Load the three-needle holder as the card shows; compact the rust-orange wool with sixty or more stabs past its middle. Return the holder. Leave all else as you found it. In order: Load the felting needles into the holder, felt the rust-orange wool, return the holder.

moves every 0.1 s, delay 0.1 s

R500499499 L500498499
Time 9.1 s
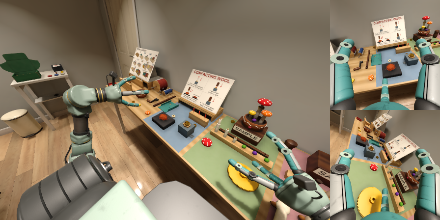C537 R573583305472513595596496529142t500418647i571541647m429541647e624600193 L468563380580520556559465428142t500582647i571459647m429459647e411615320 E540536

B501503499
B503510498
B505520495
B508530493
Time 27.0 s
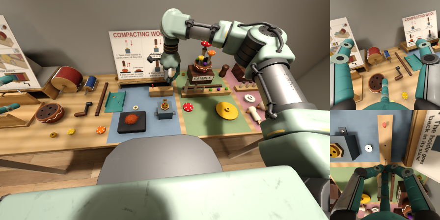C555 R507595372500600500543500590002t500490646i508504645m493504645e568538335 L374558317516520597593465492142t500582647i571459647m429459647e376610234 E495555

R498462472
R497476457
R497488448
R496495444
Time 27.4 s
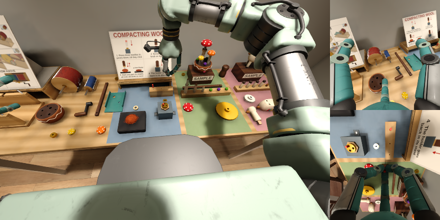C555 R506582365500600500543500590002t500490646i508504645m493504645e569528333 L374558317516520597593465492142t500582647i571459647m429459647e376610234 E495555

R496498442e509489495
R496500443e506491496
R496501446i490494494e503493497
R497505457
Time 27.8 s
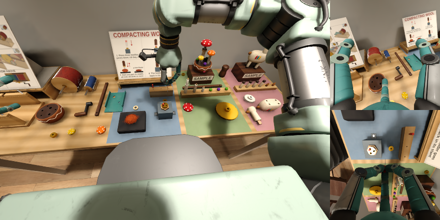C555 R504581347500600501544500590002t500490646i508504645m493504645e573523331 L374558317516520597593465492142t500582647i571459647m429459647e376610234 E495555

R498509471
R500510485
hold
hold
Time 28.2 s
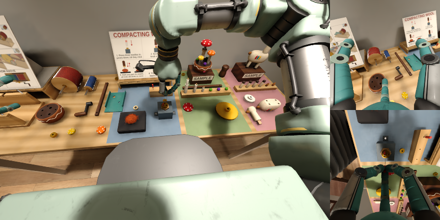C555 R503583336500600500544500590002t500490646i508504645m493504645e573522331 L374558317516520597593465492142t500582647i571459647m429459647e376610234 E495555

hold
hold
R501500499
R501502499
R501505499
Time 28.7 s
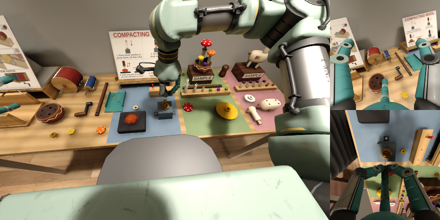C555 R503584335500600500544500590002t500490646i508504645m493504645e573523331 L374558317516520597593465492142t500582647i571459647m429459647e376610234 E495555

R501506499
R501508499
R501509499
R501510499
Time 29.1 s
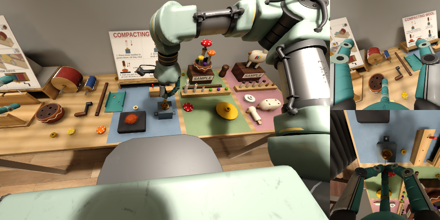C555 R503587335500600500544500590002t500490646i508504645m493504645e573524331 L374558317516520597593465492142t500582647i571459647m429459647e376610234 E495555

R501511499
R501514499
R501517499
R501519499
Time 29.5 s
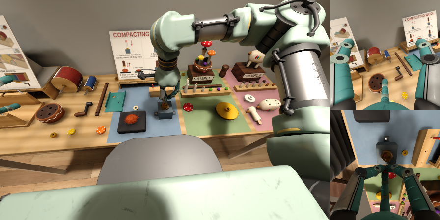C555 R503591335500600500544500590002t500490646i508504645m493504645e573527332 L374558317516520597593465492142t500582647i571459647m429459647e376610234 E495555

R501519500
R501519500e499518504
R501519500e499519504
R501516500e499516503
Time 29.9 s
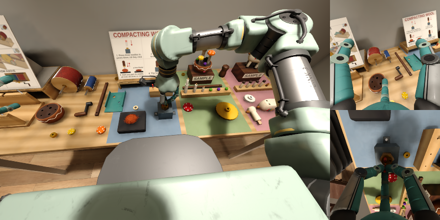C555 R503598335500600500544500590002t500490646i508504645m493504645e573532333 L374558317516520597593465492142t500582647i571459647m429459647e376610234 E495555

R501512500e498514503
Re498509502
R501502499
hold
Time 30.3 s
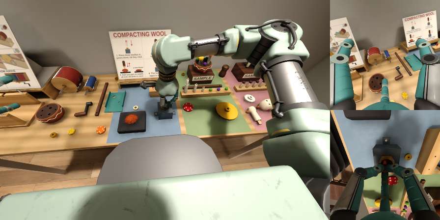C555 R503602335500600500544500590002t500490646i508504645m493504645e573537334 L374558317516520597593465492142t500582647i571459647m429459647e376610234 E495555

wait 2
R501498499t500504498i495496497m505497497
Rt500499500i499500500m501500500
R501497499t500499500i501501500m499501500
R501496499t500498500i502502500m498501500
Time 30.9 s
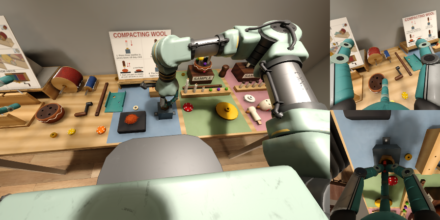C555 R503602335500600500544500590004t500489646i508504646m492504646e573537334 L374558317516520597593465492142t500582647i571459647m429459647e376610234 E495555

R501491499t500497500i503502500m497502500
R500484500t500496500i503502500m497502500
R497474505i503502500m496502500
R493467514t500498500i503502500
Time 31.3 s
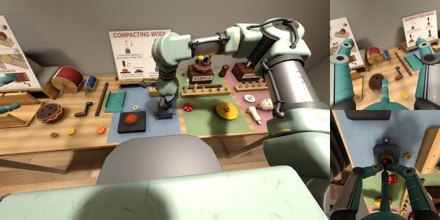C555 R503600335500600500544500590011t500486646i511507646m489506646e573535334 L374558317516520597593465492142t500582647i571459647m429459647e376610234 E495555

R485472529m497502501
R478483542i502501501
R472493551t500499501e462510507
R471498555t500499500
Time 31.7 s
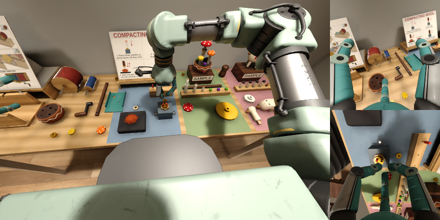C555 R499591343500600500544500590017t500484646i514508646m486508646e568529334 L374558317516520597593465492142t500582647i571459647m429459647e376610234 E495555

R470499556t500499500
R472502553
R477513543
R484524530
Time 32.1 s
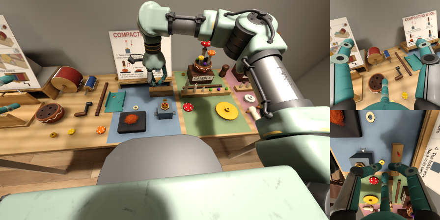C555 R489591362500600499544501590018t500483646i515509647m486508646e554533335 L374558317516520597593465492142t500582647i571459647m429459647e376610234 E495555

R492529516
R498526507
R500520502
R501516499
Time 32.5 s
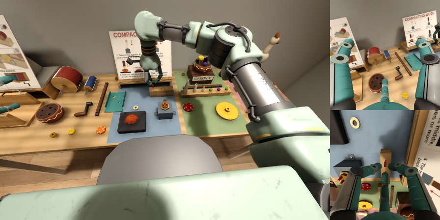C555 R484599370500600499543501590018t500483646i515509647m486508646e547540336 L374558317516520597593465492142t500582647i571459647m429459647e377610234 E495555

R501510499
hold
hold
hold
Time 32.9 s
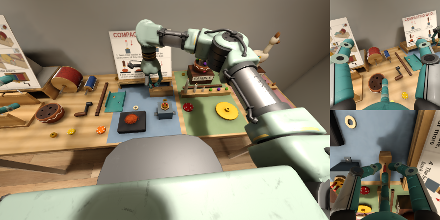C555 R484604370500600500544500590018t500483646i515509647m486508646e547543336 L374558317516520597593465492142t500582647i571459647m429459647e376610234 E495555

hold
Rt500505500i496497500m504498500
hold
Rt500505500i495497500m504497500
Rt500501500i498499499m502499499
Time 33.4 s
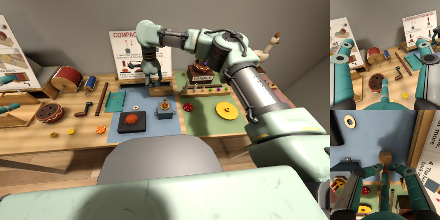C555 R484604370500600500544500590011t500487646i512507647m488507647e547543336 L374558317516520597593465492142t500582647i571459647m429459647e376610234 E495555

Rt500505498i493496497m506496497
Rt500502499i497498499m502499499
Rt500505498i493496497m506496497
Rt500508496i489494493m511494494
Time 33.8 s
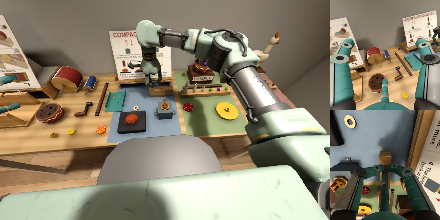C555 R484604370500600500544500590005t500489646i508505646m491505646e547543336 L374558317516520597593465492142t500582647i571459647m429459647e376610234 E495555

R501496499t500509495i488493492m512493493
R501490499
R501479499i489494493
R501467499
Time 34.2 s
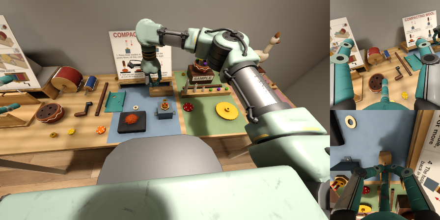C555 R484602370500600500543500590002t500490645i507504645m492504645e547543336 L374558317516520597593465492142t500582647i571459647m429459647e376610234 E495555

R501456498
R502448497
R506451490
R513461477e516474496
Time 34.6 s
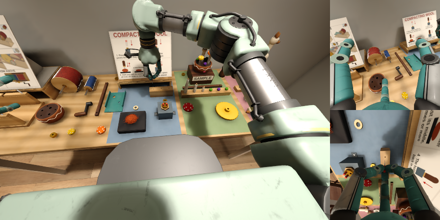C555 R484589370500600500544500590002t500490645i507504645m492504645e546535335 L374558317516520597593465492142t500582647i571459647m429459647e376610234 E495555

R520475464e530481497
R525487454
R526494450
R527498449
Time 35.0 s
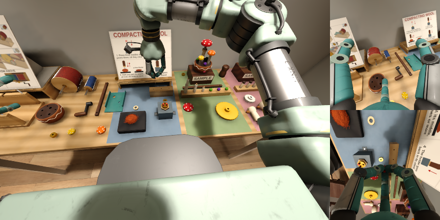C555 R490581359500600501543500590002t500490645i507504645m492504645e555527334 L374558317516520597593465492142t500582647i571459647m429459647e376610234 E495555

R525500450
R524502453e529494495
R520505462
R514509475
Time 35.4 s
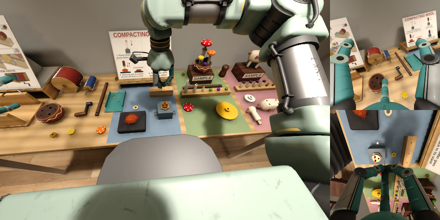C555 R498581343500600501543500590002t500490645i507504645m492504645e567522332 L374558317516520597593465492142t500582647i571459647m429459647e376610234 E495555

R508510487
hold
hold
hold
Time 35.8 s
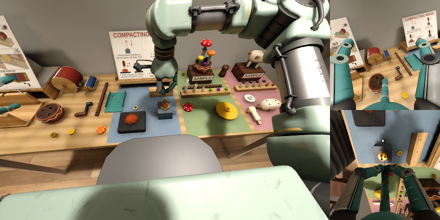C555 R500584338500600500544500590002t500490645i507504645m492504645e571524331 L374558317516520597593465492142t500582647i571459647m429459647e376610234 E495555

hold
R501500499
R501501500
R501504500
R501506500i490493494m511493493
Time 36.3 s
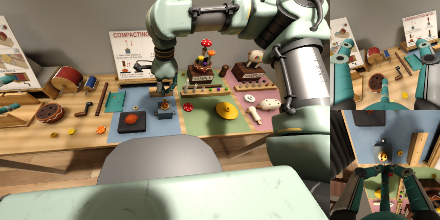C555 R500585338500600500544500590002t500490645i507504645m492504645e571524332 L374558317516520597593465492142t500582647i571459647m429459647e376610234 E495555

R501507499
R501508499
R501510499
R501512499
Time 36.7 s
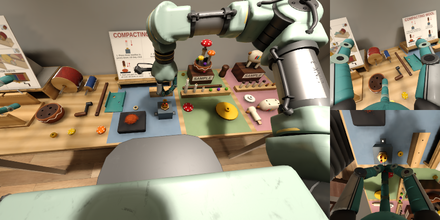C555 R500587338500600500543500590002t500490645i507504645m492504645e571525332 L374558317516520597593465492142t500582647i571459647m429459647e376610234 E495555

R501515499
R501517500
R502519500e500518504
R502519500e501519504
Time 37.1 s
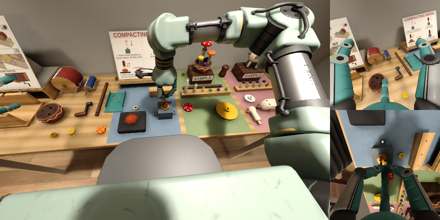C555 R500593339500600500544500590002t500490645i507504645m492504645e571529333 L374558317516520597593465492142t500582647i571459647m429459647e376610234 E495555

R502517499e499518504
R501512499
hold
hold
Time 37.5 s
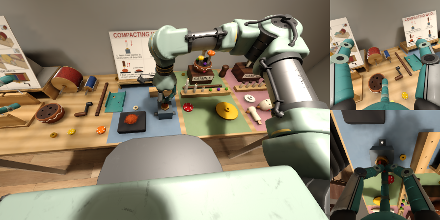C555 R501598339500600500544500590002t500490645i507504645m492504645e571534334 L374558317516520597593465492142t500582647i571459647m429459647e376610234 E495555

hold
hold
Rt500506497i492495495m508494495
R501498499t500502499i497498498m503498498
R501497499t500499500i501500500m499500500
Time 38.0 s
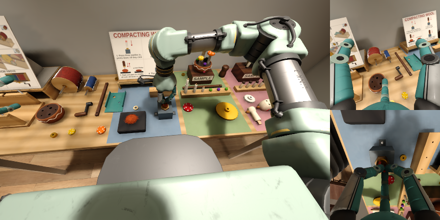C555 R501599339500600500544500590003t500490646i507504645m492504645e571535334 L374558317516520597593465492142t500582647i571459647m429459647e377610234 E495555

R501496499t500498500i502501500m498501500
Rm499501500
hold
hold
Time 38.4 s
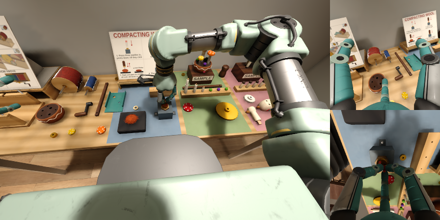C555 R501598339500600500544500590007t500487646i509505646m490505645e571535334 L374558317516520597593465492142t500582647i571459647m429459647e377610234 E495555

Ri502501500
Ri502502501m499501501
Rt500499501i502502501m498501501
Rm498501501
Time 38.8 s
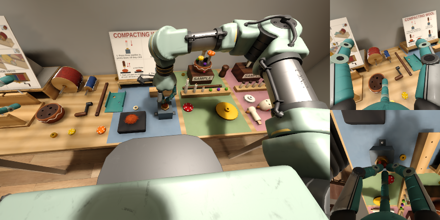C555 R501598339500600500544500590009t500487646i511506646m490506646e571534334 L374558317516520597593465492142t500582647i571459647m429459647e377610234 E495555

Ri501501500
Rt500499500m499501500
Rt500505500i496498500m504498500
Ri496498500
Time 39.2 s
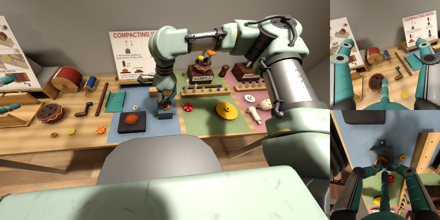C555 R501598339500600500544500590011t500486647i512507646m488507646e571534334 L374558317516520597593465492142t500582647i571459647m429459647e377610234 E495555

Rt500505500i496498500m504498500
Rt500505500i496498500m504498500
R501500499t500505500i496498500m504498500
R501503499i496497500m504497500
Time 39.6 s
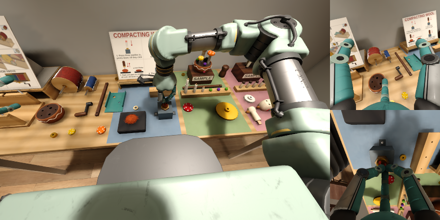C555 R501598339500600500544500590001t500492647i507505647m493505647e571534334 L374558317516520597593465492142t500582647i571459647m429459647e377610234 E495555

R501508498t500505497i495496497m506496497
R501516498t500506497i494496496m507496496
R501520499t500506497i494496496m507496496
R501519499t500507497i492495496m508495496
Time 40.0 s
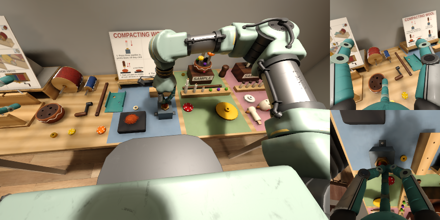C555 R500600339500600500544500590000t500495647i506504646m495503647e571536335 L374558317516520597593465492142t500582647i571459647m429459647e376610234 E495555

R501513499m508495496
R501499500
R502486498
R506486493e504490497
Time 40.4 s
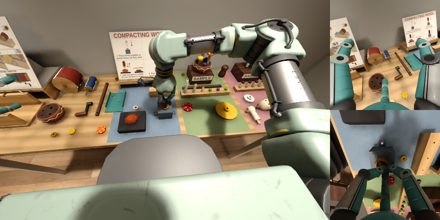C555 R500600339500600500544500590000t500495647i506505647m495504647e570536335 L374558317516520597593465492142t500582647i571459647m429459647e376610235 E495555

R509490487i492494495e508494497
R510501487t500508496i490493494m509494494e508504499
R506510492t500509495i489493493m511493493
R503518497t500510494i488492492m512492492
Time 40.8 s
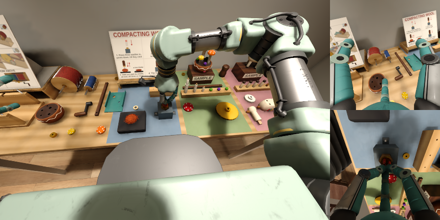C555 R503598335500600500543500590000t500494647i506505647m494504647e573533334 L374557317516520597593465492142t500582647i571459647m429459647e376610234 E495555

R501522499t500511494i487491491m513492491
R501519499t500507497i492495496m509494495
R502514499i493495496m508495496
R502499499
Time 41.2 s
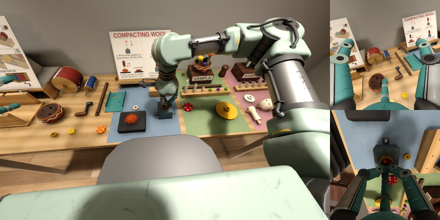C555 R502600336499600501544499590000t500495647i505504646m494504646e573536335 L374557317516519597593465492142t500582647i571459647m429459647e376610235 E495555

R500487499
R493486499
R487490497m509494495e485495502
R488500496t500508495i490494494m510494494
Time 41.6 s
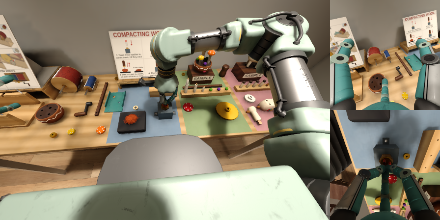C555 R501597335500600500544500590000t500494647i506504647m494504647e572533333 L374558317516520597593464492142t500582647i571459647m429459647e376610234 E495555

R493511497t500510495i489493493m512493493
R499519499t500511494i488492492m513492492
R501522500i487492492m514491491
R502519499t500508496i490494495m510495495
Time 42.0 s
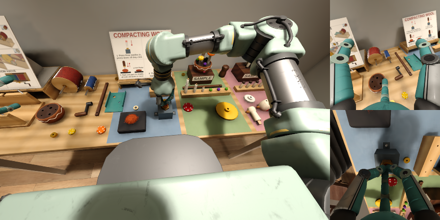C555 R499600335500600500544500590000t500495647i506504647m495503647e569535335 L374558317516520597593465492142t500582647i571459647m429459647e376610234 E495555

R501514499t500507497i493495496m508495496
R502499499
R502486500
R502484499e500490498
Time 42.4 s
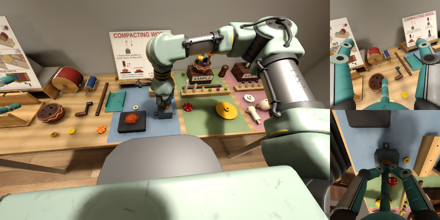C555 R499600336500600501544500590000t500495647i505504646m494503647e569535335 L374558317516520597593465492142t500582647i571459647m429459647e376610235 E495555

Ri492495496m509495495
Rt500508496i490494495m510494494
Rt500509495i490494494m511494493
hold
